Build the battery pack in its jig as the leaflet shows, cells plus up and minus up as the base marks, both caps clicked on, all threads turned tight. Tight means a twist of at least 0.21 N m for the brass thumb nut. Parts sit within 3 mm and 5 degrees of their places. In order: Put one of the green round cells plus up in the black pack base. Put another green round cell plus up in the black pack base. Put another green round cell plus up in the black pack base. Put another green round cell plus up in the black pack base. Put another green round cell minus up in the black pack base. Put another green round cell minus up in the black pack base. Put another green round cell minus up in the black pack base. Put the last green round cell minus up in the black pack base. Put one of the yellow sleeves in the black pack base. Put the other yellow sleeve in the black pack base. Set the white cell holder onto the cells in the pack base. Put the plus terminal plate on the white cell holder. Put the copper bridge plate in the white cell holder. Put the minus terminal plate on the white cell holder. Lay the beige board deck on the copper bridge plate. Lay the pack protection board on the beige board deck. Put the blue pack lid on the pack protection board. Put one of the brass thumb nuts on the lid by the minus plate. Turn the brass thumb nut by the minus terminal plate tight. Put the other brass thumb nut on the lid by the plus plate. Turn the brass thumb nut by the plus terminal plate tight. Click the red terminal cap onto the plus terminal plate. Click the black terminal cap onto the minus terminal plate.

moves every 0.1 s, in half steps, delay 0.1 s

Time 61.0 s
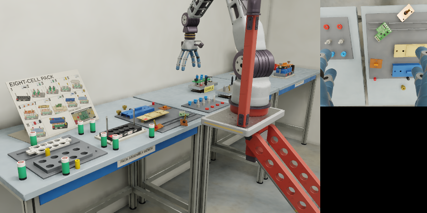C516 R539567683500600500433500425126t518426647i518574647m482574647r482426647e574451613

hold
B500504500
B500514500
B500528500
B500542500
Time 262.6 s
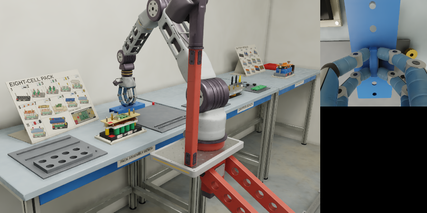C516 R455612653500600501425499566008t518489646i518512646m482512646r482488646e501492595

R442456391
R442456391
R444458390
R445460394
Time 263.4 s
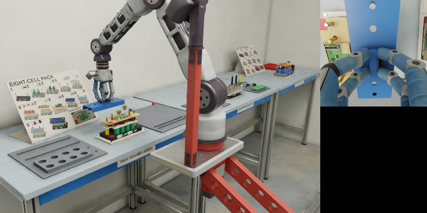C516 R432596611500600501425499566008t518489646i518512646m482512646r482488646e499481569

hold
R500500500499500499500
hold
hold
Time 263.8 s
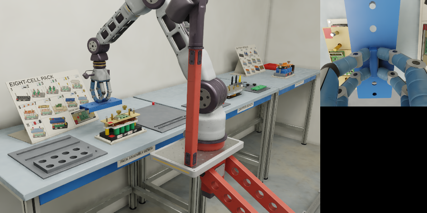C516 R430595608500600500425500566008t518489646i518512646m482512646r482488646e498480568

R516500499
R537502494
R562502489499498501500
R575502485
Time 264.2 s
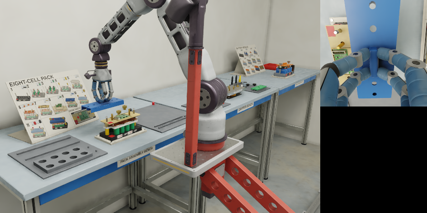C516 R434595607501600500425500566008t518489646i518512646m482512646r482488646e500479567

R581502485
R574504486
R554508489500500500500
R533512493
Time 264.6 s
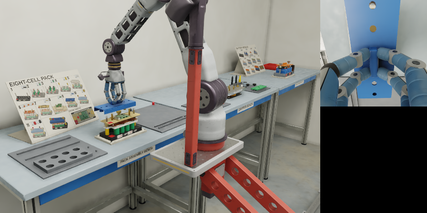C516 R449596604500600499425500566008t518489646i518512646m482512646r482488646e510474564

R514510497
hold
hold
R500500500
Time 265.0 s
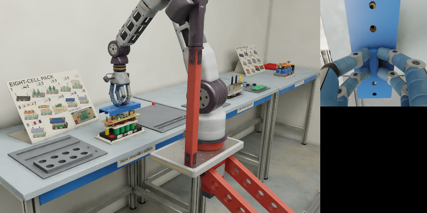C516 R453598603500600500425500566008t518489646i518512646m482512646r482488646e512473563

hold
R500504500
R501510499501500499500
R501512499
R500512497
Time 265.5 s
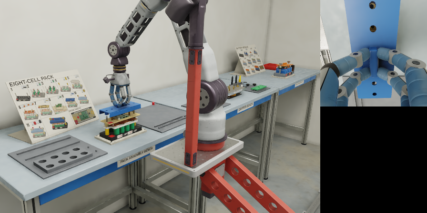C516 R454599603500600500424500566008t518489646i518512646m482512646r482488646e512473563

R500512500
R500512500
R500510500
R500510500
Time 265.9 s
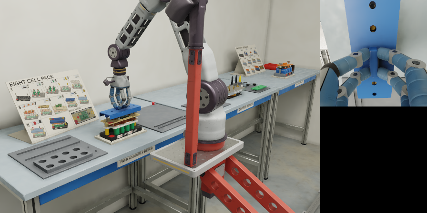C516 R454602603500600500425500566008t518489646i518512646m482512646r482488646e510474564

R501512501
R501514501
R500514500
R500512500
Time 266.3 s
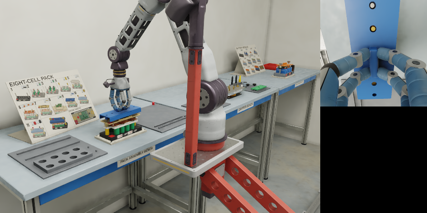C516 R453604602500600500425500566008t518489646i518512646m482512646r482488646e509475565

R501514501
R501512501501500501500
R499510501
R500508500
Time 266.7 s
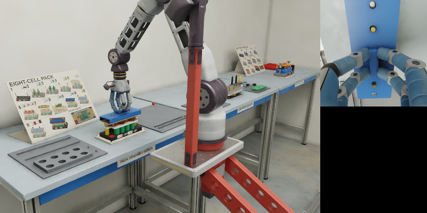C516 R454607603500600501425500566008t518489646i518512646m482512646r482488646e508476566

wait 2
Rt500518491i500473486m500472485r500528485
R499502501t500508497i500487495m500487495r500514495
Rt500499500i500499500m500500501r500501500
R500500500i500501500m500501500r500499500
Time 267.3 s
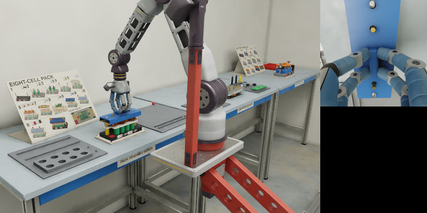C516 R454607603500600501425500566009t518488646i518512646m482512646r482488647e507476566

hold
Rt500500499i500501499m500501499r500500499
Rt500499499i500501499m500501499r500499499
Rt500494500i500506500m500506500r500494500
Rt500492501i500507501m500507500r500492500
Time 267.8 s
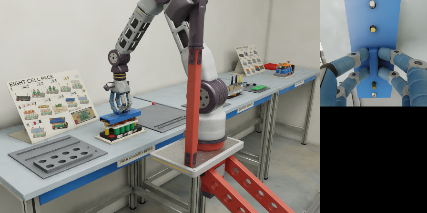C516 R454607603500600501425500566013t518485645i518515646m482515646r482485646e507476566

Rt500494501i500505501r500494500
R499496501m500503500
R500478503
R500458506500496500500
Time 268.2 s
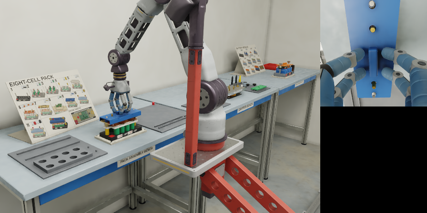C516 R453607603500600501425500566026t518479646i518520646m482521646r482479646e507476566

R496456521500484500500
R489468542500472500500
R483492568501456501500
R480510585503442503500t500498500i500503500m500502500r500498500
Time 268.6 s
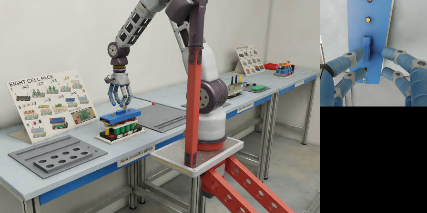C516 R452599609500600501416499554026t518479646i518520646m482521646r482479646e510474565

R477524596503436503500t500495500i500506500m500505500r500495500
R477524599503434503500i500505500
R476526600503432503500
R477526599506432503500
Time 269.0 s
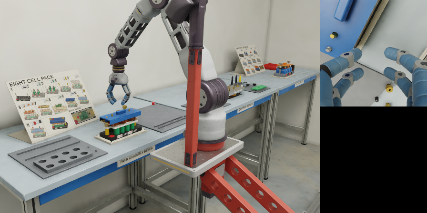C516 R448603629497600502401497511035t518474646i518525647m482525646r482475646e504480577

R477526599506432503500
R477524599506432503500
R477526599507432501500
R477526599507432501500
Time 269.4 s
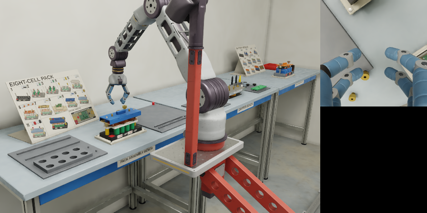C516 R443609650494600503407496463036t518474646i518526647m482526646r482474646e499490590

R477526599507434501500
R479526595507436501500
R481526581507444501500
R486530562507458501500
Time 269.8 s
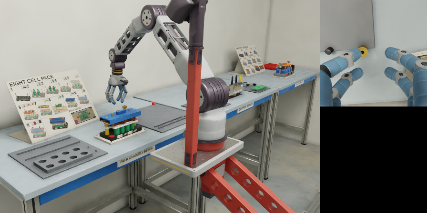C516 R439614670492600504434498425036t518474646i518526647m482526646r482474646e495502602

R491536537504474501500
R496540518503488500500
R500528506
R500510500
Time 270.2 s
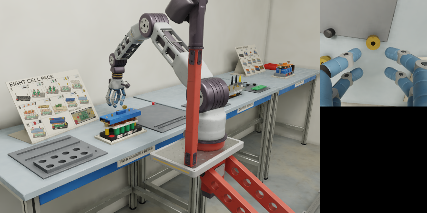C516 R437621677492600505448500415036t518474646i518526647m482526646r482474646e492510609

hold
hold
R501516499
R504534499
R504540499
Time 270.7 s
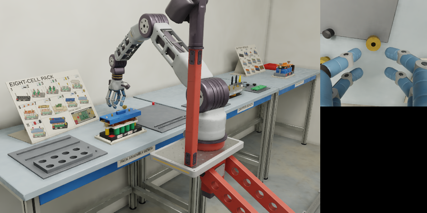C516 R437623677491599506447500415036t518474646i518526647m482526646r482474646e492511610

R503530500t500501500i500498500m500499500r500501500
R500518500t500505500i500495500m500495500r500505500
R500508500t500508500i500492500m500492500r500508500
R500502500t500511500i500489500m500489500r500511500
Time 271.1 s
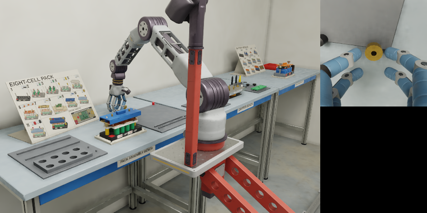C516 R438629677492599505447500415033t518475646i518524647m482525646r482475646e491514611

Rt500502499i500496499m500497499r500503499
R500502500t500511495i500481492m500484493r500516493
Rt500521489i500467482m500473485r500528485
Rt500527486i500461477m500468480r500533480
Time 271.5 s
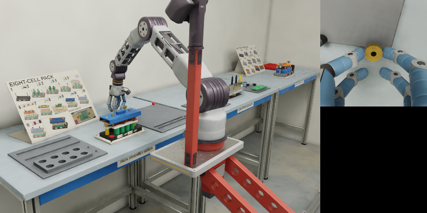C516 R438630677492599505447500415024t518480646i518520647m482515645r482484645e491514611

Ri500463479m500478487r500522487
R500496500500498503500t500523490i500469485m500484492r500516492
R503482494501496501500t500516494i500477491m500492498r500507498
R507468487500494500500t500512496i500481494m500496500r500503500
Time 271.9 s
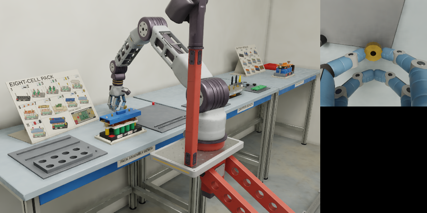C516 R438630677491599505448500415020t518482645i518518645m482505640r482495640e491514611

R516458462499484499500r500504499
R527456439499472499500t500514495i500478491m500494497r500507497
R537452421499464499500t500518493i500474489m500489495r500511495
R540452415499462499500t500521491i500471486m500486492r500515492
